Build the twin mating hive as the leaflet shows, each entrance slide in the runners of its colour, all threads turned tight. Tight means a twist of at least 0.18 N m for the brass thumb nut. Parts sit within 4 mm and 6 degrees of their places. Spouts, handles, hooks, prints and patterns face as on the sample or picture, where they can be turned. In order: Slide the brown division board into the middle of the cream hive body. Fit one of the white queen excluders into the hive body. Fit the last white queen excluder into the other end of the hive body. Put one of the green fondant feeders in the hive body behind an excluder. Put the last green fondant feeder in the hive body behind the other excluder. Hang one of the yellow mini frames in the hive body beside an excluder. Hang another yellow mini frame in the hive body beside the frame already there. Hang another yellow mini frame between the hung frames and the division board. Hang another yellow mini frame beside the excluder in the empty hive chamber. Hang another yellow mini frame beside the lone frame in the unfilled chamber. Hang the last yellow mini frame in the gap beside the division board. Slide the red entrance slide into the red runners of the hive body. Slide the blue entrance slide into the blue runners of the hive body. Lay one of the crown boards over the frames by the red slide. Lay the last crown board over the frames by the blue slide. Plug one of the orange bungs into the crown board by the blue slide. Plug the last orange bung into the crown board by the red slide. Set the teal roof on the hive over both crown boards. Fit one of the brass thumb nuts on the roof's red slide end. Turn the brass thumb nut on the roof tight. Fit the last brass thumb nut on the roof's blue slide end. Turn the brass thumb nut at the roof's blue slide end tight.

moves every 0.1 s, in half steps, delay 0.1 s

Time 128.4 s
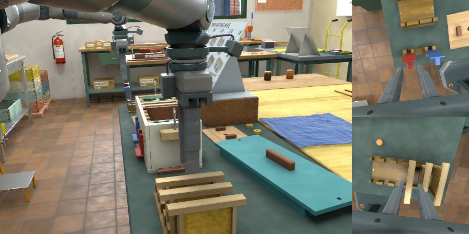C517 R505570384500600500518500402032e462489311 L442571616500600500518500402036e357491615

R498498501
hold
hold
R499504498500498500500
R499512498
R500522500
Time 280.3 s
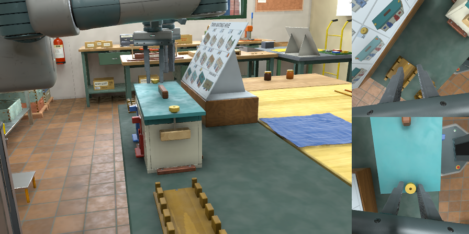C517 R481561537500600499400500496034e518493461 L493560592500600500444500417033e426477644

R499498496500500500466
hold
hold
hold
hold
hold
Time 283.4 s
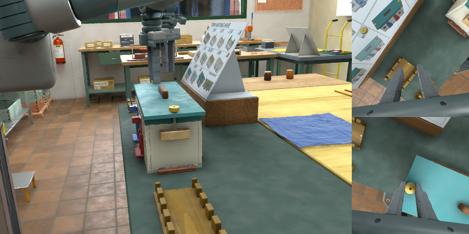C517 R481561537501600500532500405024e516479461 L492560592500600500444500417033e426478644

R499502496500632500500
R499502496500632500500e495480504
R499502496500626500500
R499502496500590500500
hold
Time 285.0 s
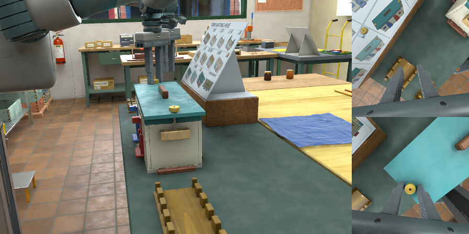C517 R481561537500600500449500414034e515475461 L493560592500600500444500417033e426477644

R500498497500364500500e504522499
R498498497500362500500
R498498497500362500500
R498498497500362500500
R499498498500362500500
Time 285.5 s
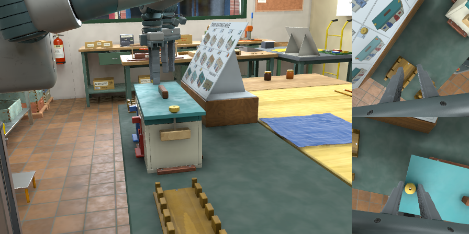C517 R481561537500600500536499407034e516479461 L493560592500600500444500417033e426478644

R499498498500362500500e505518496
R500498497500362500500
R498498497501362502500
R498498497501362502500
R498498497500362500500
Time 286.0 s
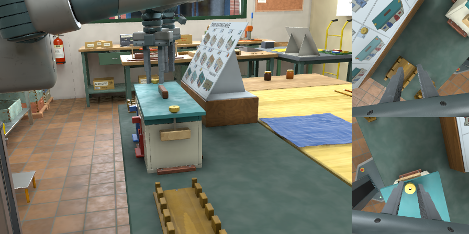C517 R481561537500600500600500493034e517484460 L493560592500600500444500417033e426478644

R499498498500362500500e503516500
R499498498500362500500
R499498498500362500500
R498498497500362500500
R498498497500362500500e503518498
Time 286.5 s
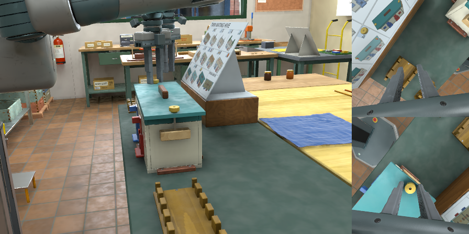C517 R481561537500600500557500582034e518488460 L493560592500600500444500417033e426477644

R498498497500362500500
R499498496500362500500
R499498498500362500500e502510499
R499498498500362500500
R499498498500362500500
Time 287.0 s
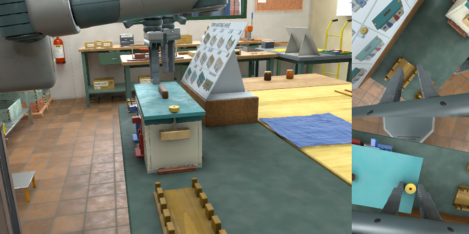C517 R481561537500600500459500591034e518490460 L493560592500600500444500417033e426478644

R498498497500362500500
R499498496500362500500
R499498496500362500500
R499498498500362500500e502508499
R499498498500388500500
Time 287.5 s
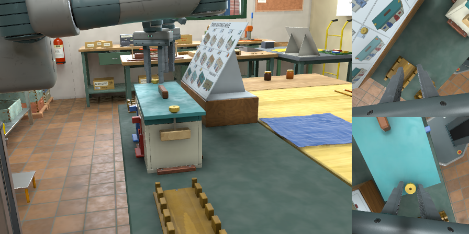C517 R481561537500600500402500522034e518493460 L493560592500600500444500417033e426478644

R499498498500432500500
R498498497500472500500
hold
R498498497500500500466
hold
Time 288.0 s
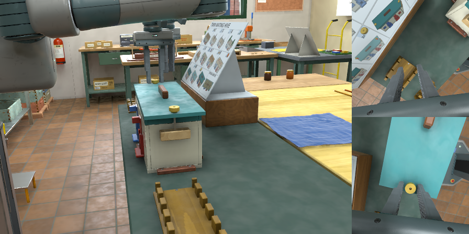C517 R481561537500600499404499471034e518493461 L493560592500600500444500417033e426478644

hold
hold
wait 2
R499498498502544499500
R499498498502590499500
R499498498500626500500
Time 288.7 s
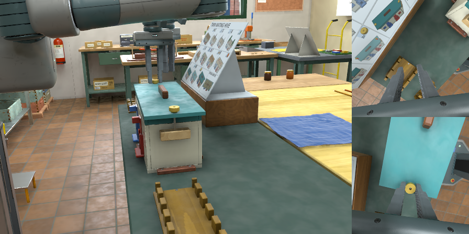C517 R481561537500600500401500484024e518493461 L493560592500600500444500417033e426478644

R499498498500636500500
R499498498500638500500e499486498
R500500497500638500500
R500500497500638500500
R500500497500638500500
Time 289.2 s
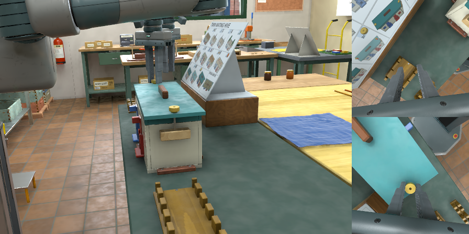C517 R481561537499600500433499575024e518490460 L492560592500600500444500417033e426478644

R500500497499638498500
R500500497500638500500
R500500497500638500500e497482502
R500500497500638500500
R500500497500638500500
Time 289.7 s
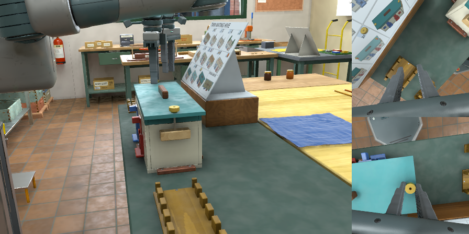C517 R481561537500600501530500596024e518487460 L493560592500600500444500417033e426478644

R500500497500638500500
R500500497500638500500
R500500497500638500500
R499500496500638500500e497484502
R499500496500638500500
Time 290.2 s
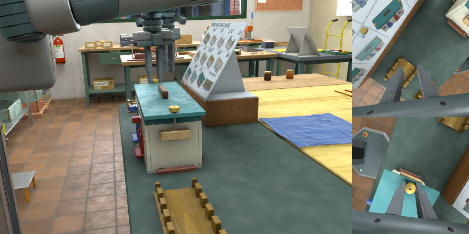C517 R481561537500600501597500524024e517485460 L492560592500600500444500417033e426478644

R499500496498638501500
R499500496498638501500
R499500496500640500500e495480504
R499502496500640500500
R499502496500638500500
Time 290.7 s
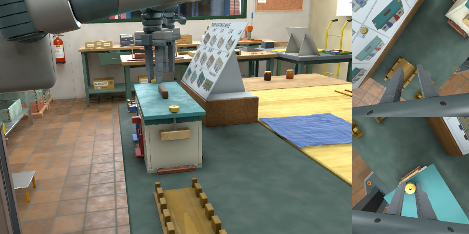C517 R481561537500600500577500437024e517481461 L493560592500600500444500417033e426478644

R499502496500638500500
R499502496500638500500
R499502496500638500500e494480505
R498502497500638500500
R498502497500630500500
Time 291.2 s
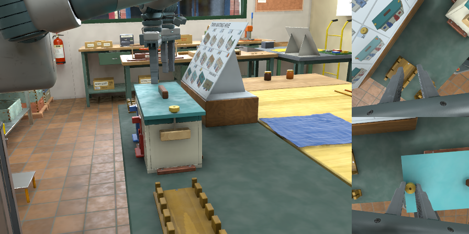C517 R481561537500600500485500401024e516477461 L493560592500600500444500417033e426478644

R498502497500592500500
R498502497500548500500
hold
hold
hold
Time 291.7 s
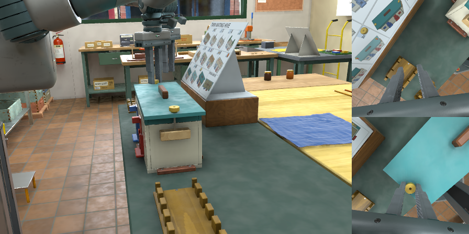C517 R481561537500600500431500428024e515474461 L493560592500600500444500417033e426478644

R498502497500498500510
hold
hold
R499498498500500500500
R499498498500492500500
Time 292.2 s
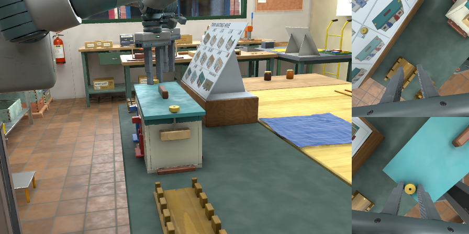C517 R481561537500600500431500428034e515474461 L493560592500600500444500417033e426478644

R499498498500454500500
R499498498500410500500
R500498497500378500500
R500498497500366500500e506522498
R499498496500362500500
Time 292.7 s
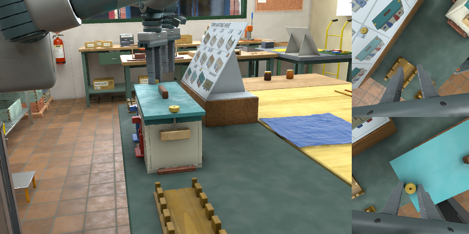C517 R481561537500600499476499403034e516477461 L493560592500600500444500417033e426478644

R498496497500362500500
R498498497500362500500
R498498497500362500500
R499498498503362500500e503520498
R499498498503362500500
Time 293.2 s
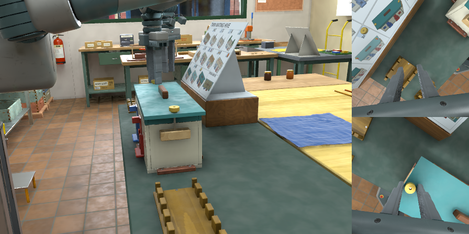C517 R481561537500600499563499422034e517481461 L493560592500600500444500417033e426477644

R499498498501362502500
R498498497500362500500
R498498497500362500500
R498498497500362500500e503516498
R499498498500362500500
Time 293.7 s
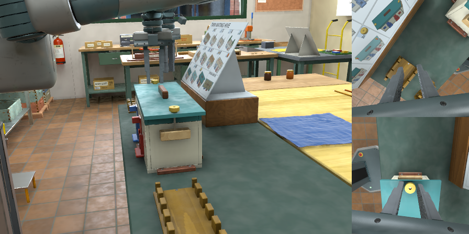C517 R481561537500600500597500524034e517486460 L493560592500600500444500417033e426478644

R500498497500362500500
R499498498500362500500
R498498497500362500500e503516498
R498498497500362500500
R498498497500362500500
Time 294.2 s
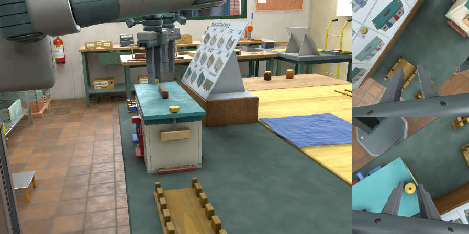C517 R481561537500600500539500592034e518488460 L493560592500600500444500417033e426478644

R498498497500362500500
R499498498501362502500e502514499
R500498497500362500500
R500498497500362500500
R498498497500362500500
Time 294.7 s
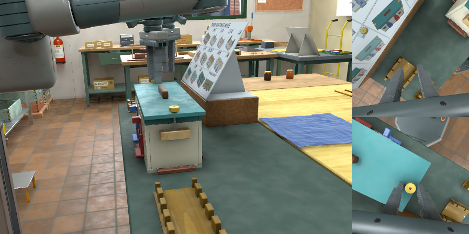C517 R481561537499600500441500581034e518491460 L493560592500600500444500417033e426477644

R498498497500362500500
R498498497500362500500e502510499
R499498498500370500500
R499498498500408500500
R499498498500452500500
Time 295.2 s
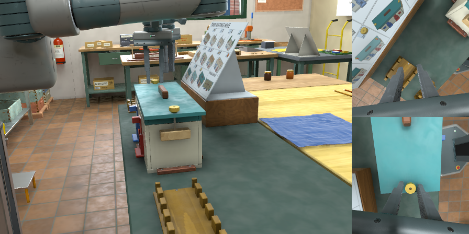C517 R481561537500600499400500492034e518493461 L493560592500600500444500417033e426477644

hold
R498498497502498499466
hold
hold
hold
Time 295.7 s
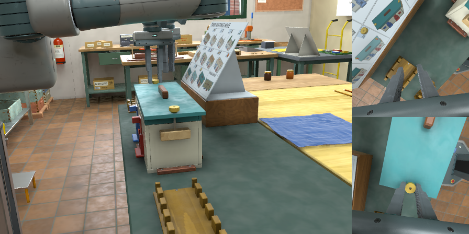C517 R481561537500600500404500471024e518494461 L493560592500600500444500417033e426477644

hold
R499498496500500500500
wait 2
R499498496500546500500
R499498496500592500500
R498500497500628500500e498490501
R498500497500636500500
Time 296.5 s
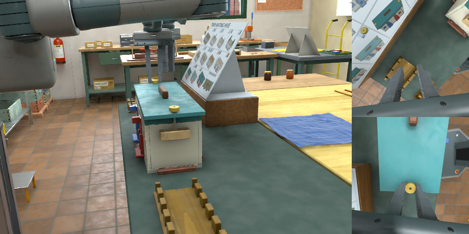C517 R481561537500600500401500512024e518493461 L493560592500600500444500417033e426477644

R498500497500638500500
R498500497500638500500
R499500496500638500500
R499500496500638500500e499488498
R499500496500638500500
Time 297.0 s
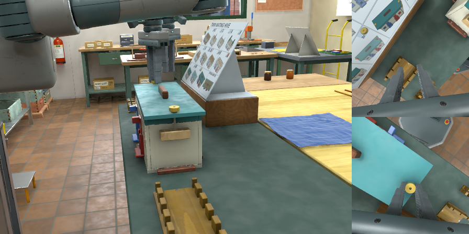C517 R481561537500600500459500591024e518491460 L493560592500600500444500417033e426478644

R499500496500638500500
R500500497500638500500
R500500497500638500500e499486498
R500500497500638500500
R500500497500638500500
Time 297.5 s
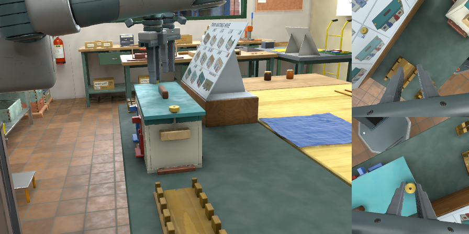C517 R481561537500600500549500587024e518488460 L492560592500600500444500417033e426478644

R500500497500638500500
R500500497500638500500
R499500496500638500500e497484502
R499502496500638500500
R499502496500638500500
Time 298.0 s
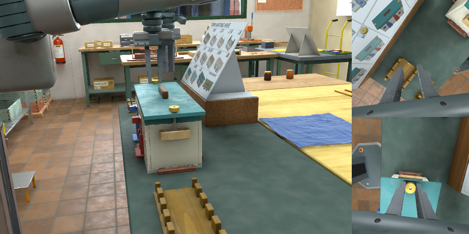C517 R481561537500600501600500504024e517485460 L493560592500600500444500417033e426478644

R499502496500638500500
R499502496500638500500e495482504
R499502496500638500500
R499502496500638500500
R499502496500638500500
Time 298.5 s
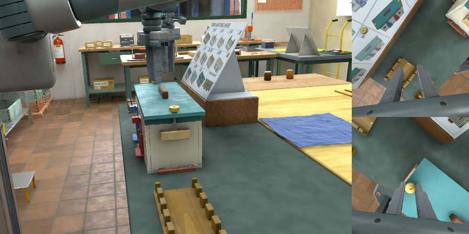C517 R481561537500600500555500416024e516480461 L492560592500600500444500417033e426478644

R499502496500638500500
R499502496500640500500e493480508
R499502496500640500500
R499502496500632500500
R499502496500592500500
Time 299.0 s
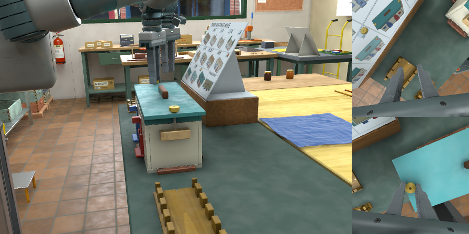C517 R481561537500600500447500415024e515475461 L492560592500600500444500417033e426478644

R499502496500548500500
hold
hold
hold
R499502496500498500510
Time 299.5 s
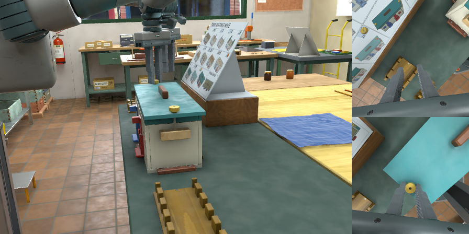C517 R481561537500600500430500428024e515474461 L492560592500600500444500417033e426478644

hold
hold
R499498498500500500500
R497498500500492500500
R497498500500454500500
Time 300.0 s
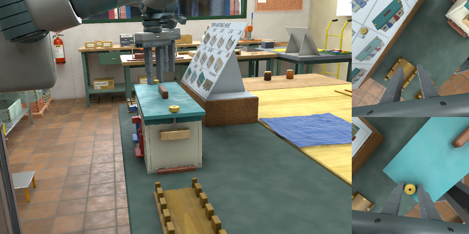C517 R482561536500600500431500428034e515474461 L493560592500600500444500417033e426478644

R499498498500410500500
R499498498500378500500e506520498
R499498496500366500500
R498498497500362500500
R498498497500362500500
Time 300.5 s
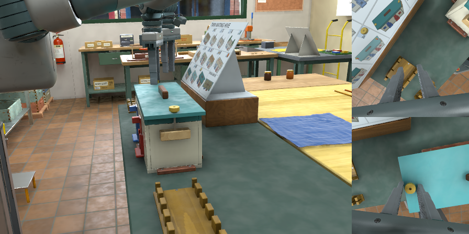C517 R481561537500600500506500400034e516478461 L493560592500600500444500417033e426477644

R499498498500362500500
R499498498501362502500e503518498
R500498497500362500500
R499498496500362500500
R498498497500362500500
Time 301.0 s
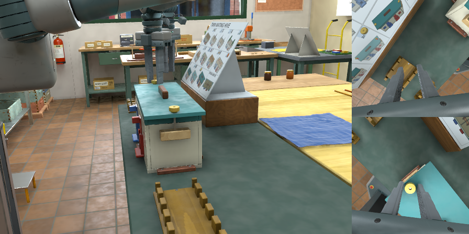C517 R482561537500600500584499445034e517481461 L493560592500600500444500417033e426478644

R498498497501362502500
R499498498501362502500
R499498498500362500500
R499498498500362500500e503514498
R498498497500362500500
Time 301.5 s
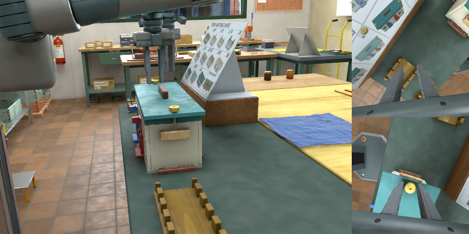C517 R481561537500600500585500553034e518486460 L493560592500600500444500417033e426478644

R498498497500362500500
R498498497500362500500
R499498498500362500500
R499498498500362500500e501514502
R499498498501362502500
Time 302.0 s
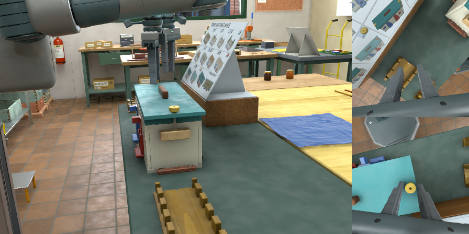C517 R481561537500600500499500600034e518490460 L493560592500600500444500417033e426478644

R498498497501362502500
R498498497500362500500
R499498496500362500500e501514502
R498498497500362500500
R499498498500362500500
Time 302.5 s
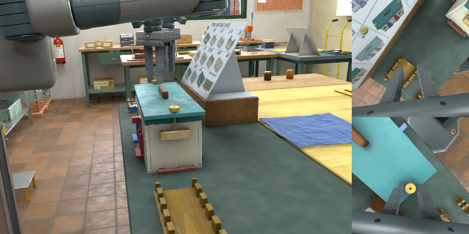C517 R481561537499600500419500559034e518492460 L493560592500600500444500417033e426477644

R499498498502362499500
R500498497502370499500e500508500
R499498496500408500500
R498498497500452500500
hold
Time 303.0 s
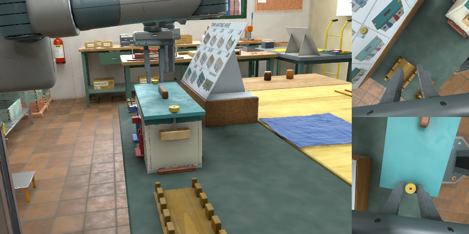C517 R481561537500600499404499472034e518494461 L493560592500600500444500417033e426478644

R499498498500498500466
R499498498500500500500
hold
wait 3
R499498496500546500500
R499500496500592500500
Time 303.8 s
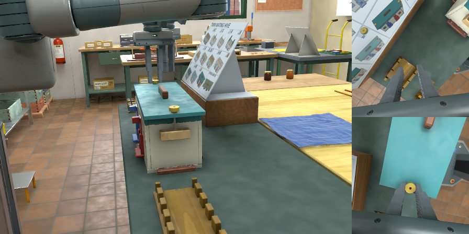C517 R481561537500600499404499471024e518494461 L493560592500600500444500417033e426478644

R499500496500628500500
R498500497500636500500
R499500498500638500500e498488501
R499500498500638500500
R499500498500638500500
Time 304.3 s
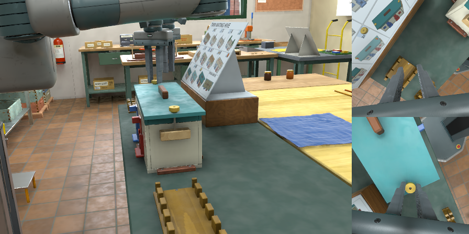C517 R481561537499600500420499559024e518491460 L493560592500600500444500417033e426477644

R500500497500638500500
R500500497500638500500
R500500497500638500500e497486502
R500500497500638500500
R500500497500638500500
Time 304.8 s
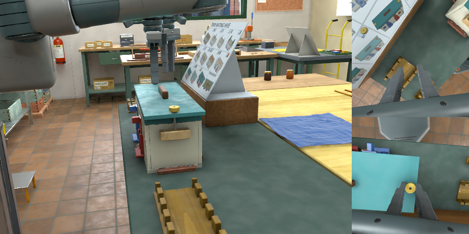C517 R481561537500600501509499600024e518489460 L492560592500600500444500417033e426478644

R500500497500638500500
R500500497500638500500e497484502
R500500497500640500500
R500502497498640501500
R500502497498638501500
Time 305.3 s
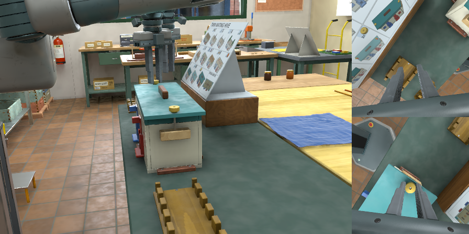C517 R481561537500600501590500543024e517485460 L492560592500600500444500417033e426478644

R499502496500638500500
R499502496500638500500e497484502
R499502496500638500500
R499502496499638498500
R499502496499638498500
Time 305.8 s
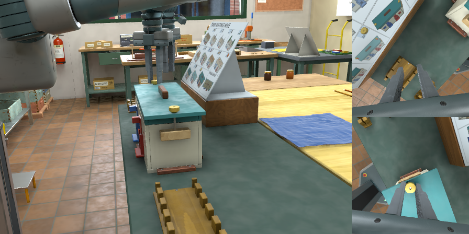C517 R481561537500600500589500454024e517482460 L493560592500600500444500417033e426477644

R499502496500640500500e495482504
R499502496500640500500
R499502496500638500500
R499502496498638501500
R499502496498638501500
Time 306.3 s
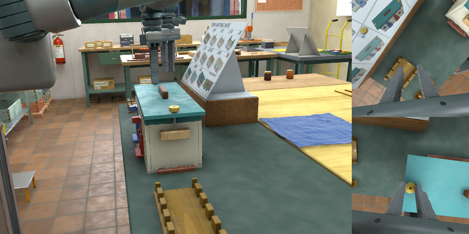C517 R481561537500600500495500400024e516477461 L492560592500600500444500417033e426477644

R499502496498632501500e494480505
R499502496500592500500
R499502496500548500500
hold
hold
